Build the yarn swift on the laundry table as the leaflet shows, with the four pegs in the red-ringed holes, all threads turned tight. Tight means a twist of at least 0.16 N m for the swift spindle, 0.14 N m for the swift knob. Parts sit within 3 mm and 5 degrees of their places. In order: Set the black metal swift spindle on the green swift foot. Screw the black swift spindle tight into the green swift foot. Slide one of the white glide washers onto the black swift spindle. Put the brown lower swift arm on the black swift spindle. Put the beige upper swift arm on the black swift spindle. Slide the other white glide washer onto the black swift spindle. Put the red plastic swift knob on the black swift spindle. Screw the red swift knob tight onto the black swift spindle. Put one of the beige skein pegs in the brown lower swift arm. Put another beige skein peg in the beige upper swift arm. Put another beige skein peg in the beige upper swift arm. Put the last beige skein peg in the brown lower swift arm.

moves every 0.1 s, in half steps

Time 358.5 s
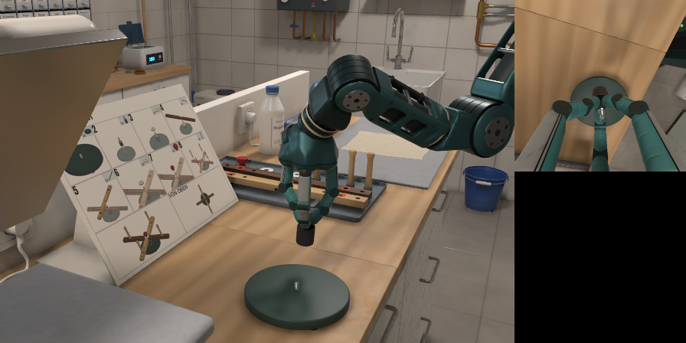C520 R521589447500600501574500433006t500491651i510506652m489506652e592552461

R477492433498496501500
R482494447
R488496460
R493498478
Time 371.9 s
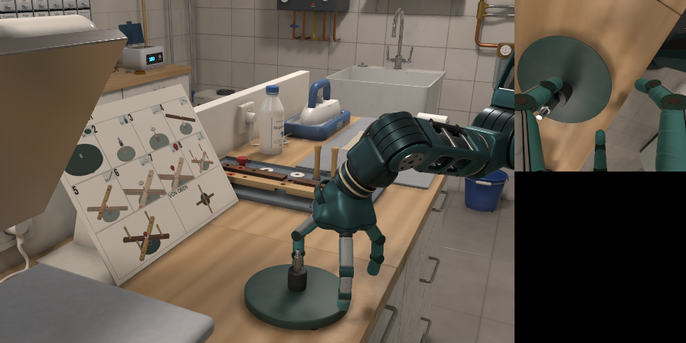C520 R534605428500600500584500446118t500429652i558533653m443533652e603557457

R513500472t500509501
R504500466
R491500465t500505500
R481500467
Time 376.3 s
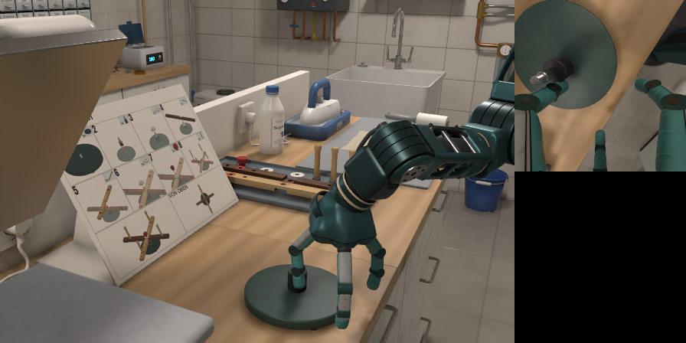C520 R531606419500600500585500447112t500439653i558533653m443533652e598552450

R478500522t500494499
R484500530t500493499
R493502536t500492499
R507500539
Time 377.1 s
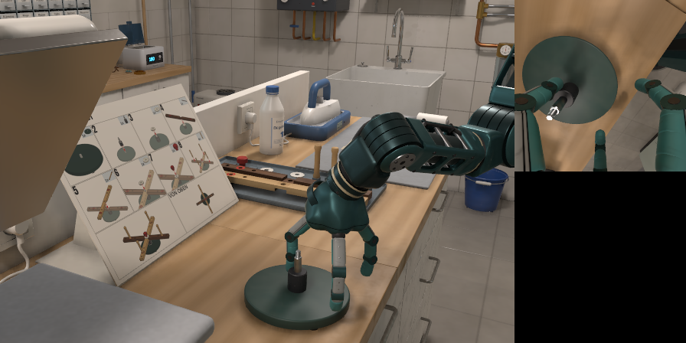C520 R532606429500600500585500447118t500430652i558533653m443533652e601556457

R518500498t500503500
Rt500504500
Rt500504500
Rt500504501
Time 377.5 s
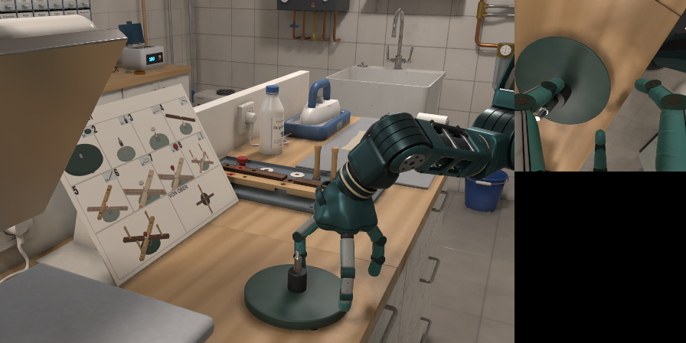C520 R534606429500600500584500446117t500432652i558533653m443533652e603557457

Rt500504501
hold
R498500504
R496500512t500503500
R486500512
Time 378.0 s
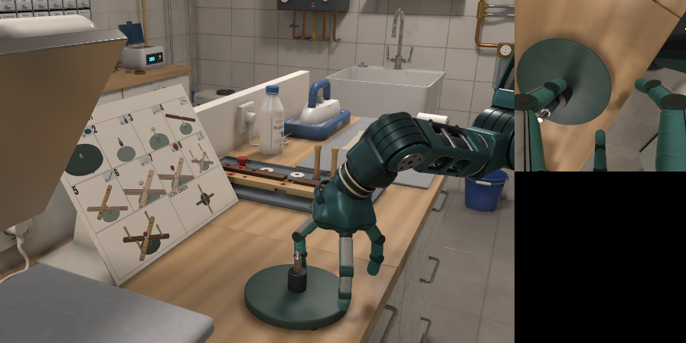C520 R534606430500600500584500446114t500435653i558533653m443533652e603557458

R465500502t500499500
R448502498
R444504506t500498500
R450506514
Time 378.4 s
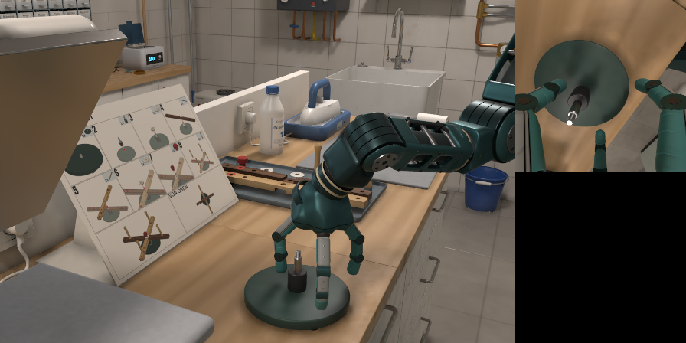C520 R524607431500600500585500447115t500434653i558533653m443533652e595553456

R458504516
R472502512
hold
R497500499
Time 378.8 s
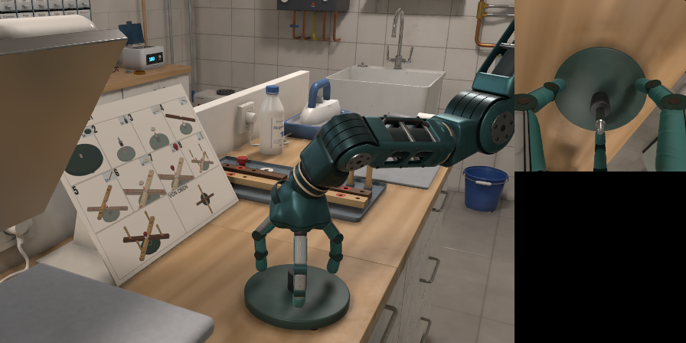C520 R518607433500600500585500447115t500434653i558533653m443533652e591550455

hold
hold
Rt500512501i491495501m509495501
hold
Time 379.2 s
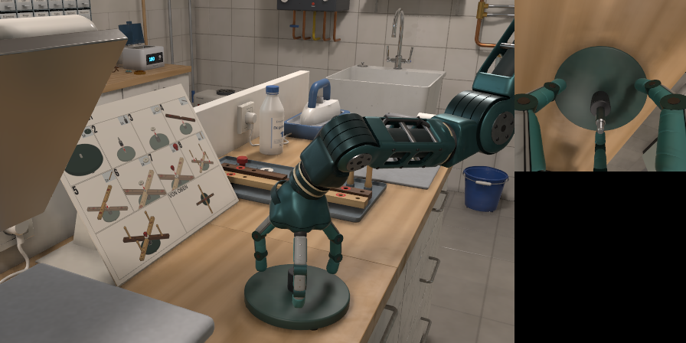C520 R518607433500600500585500447111t500436653i556532653m445532652e591550455

Rt500512501i491495501m509495501
Rt500512500i491495500m509495500
Rt500512500i491495500m509495500
Rt500512500i491495500m508495500
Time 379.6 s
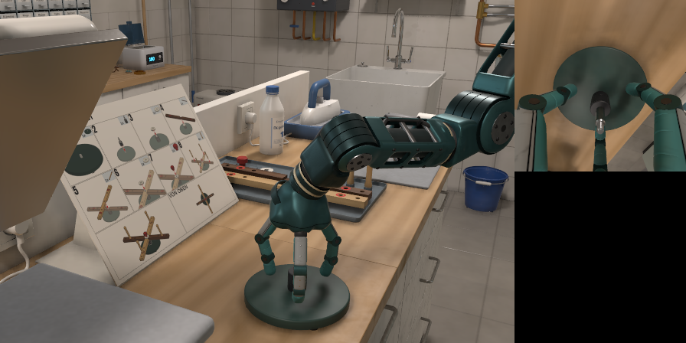C520 R518607433500600500585500447082t500453654i544526654m456525653e591550455

Rt500511499i492495499m507496500
Rt500510499i492496499m507496500
Rt500510499i493496500m506496500
Ri494497500m506496500
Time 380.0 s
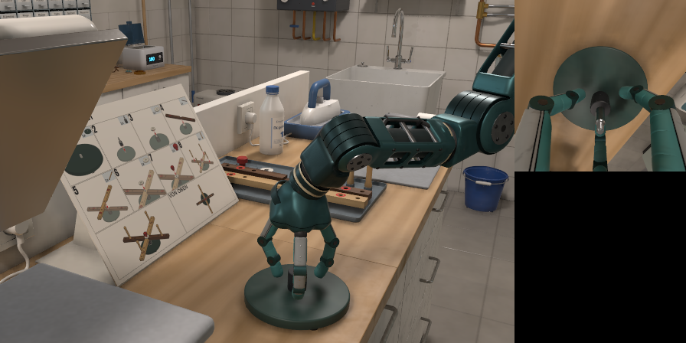C520 R518607433500600500585500447060t500467653i535520653m465520653e591550455

Rt500504500i494497500m506496500
Ri494496500m506496500
Rt500503500i497498499m503498499
Rt500505500i495497499m506497499
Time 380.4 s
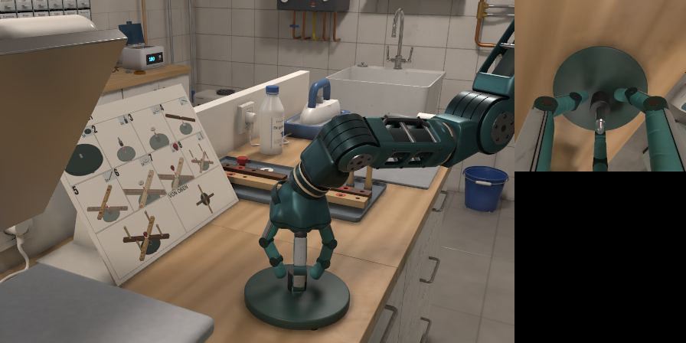C520 R518607433500600500585500447047t500471653i529517653m471517653e591550455

Rt500505500i495497500m506497500
Rt500505500
Rt500505500i496498500m504497500
Rt500505500i495497500m505497500
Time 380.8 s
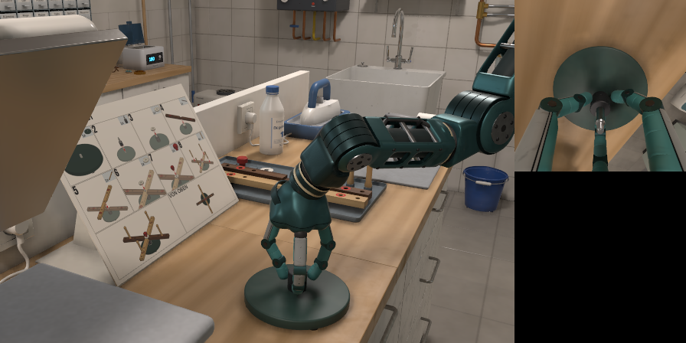C520 R518607433500600500585500447034t500478653i524514653m477513653e591550455

Rt500503500i495497500m505497500
Rt500500499i495497500m505497500
Ri495497500m505497500
Rt500502499i498499499m502499499
